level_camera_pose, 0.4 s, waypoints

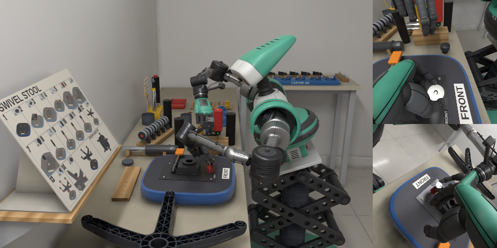R 82 580 1635, 1 100 2, 16 2 -99, 41, tips 15 19 125, 24 74 125, 6 75 126, -10 40 66, -22 39 60. L 85 653 1481, 52 85 8, 17 -1 -98, 17, tips 14 -25 124, 15 -68 125, 7 -45 63, -10 -43 56, -22 -42 51. Base. Camera 777, -1 32 95, 100 2 0
R521645659501600502516502401041t500500500i500500500m500500500r500500500l500500500 L521663620552585508517499402017t500500500i500500500m500500500r500500500l500500500 B500500500

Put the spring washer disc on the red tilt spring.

R521645659501600502516502401040r500501500 L521665620552585508517499402001t502488497i502511497l501501501
